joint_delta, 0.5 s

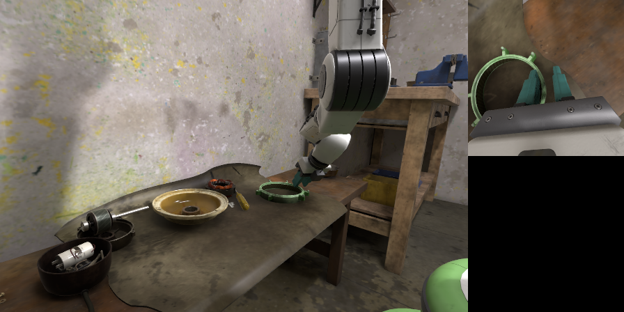R joints 49 -19 6 96 28 -42 139, 525 -292 502, 58 -32 -75, -48 -88 0, 27. Torso joints 372. Camera 115 520 766, 66 -73 -20, -74 -67 3

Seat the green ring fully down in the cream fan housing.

R499509500474507518489473
